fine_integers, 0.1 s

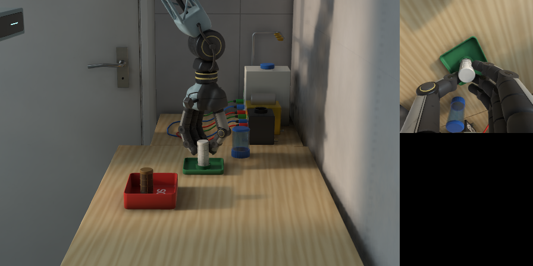R 767 -22 64, 1 0 -100, -89 46 0, 12, tips 0 -20 175, 30 20 178, 0 16 177, -30 16 177. Base. Camera 953 -1756 585, -11 96 -27, 99 12 0
76650,-2165,6357,-16303,26784,-6,1243,0,-1969,17518,3034,1977,17817,0,1604,17742,-3035,1604,17676,0,0,0

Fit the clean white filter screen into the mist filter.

76663,-2162,6690,-16303,26783,-5,0,0,-594,16964,3034,911,17478,0,874,17508,-3034,1198,17523,0,0,0
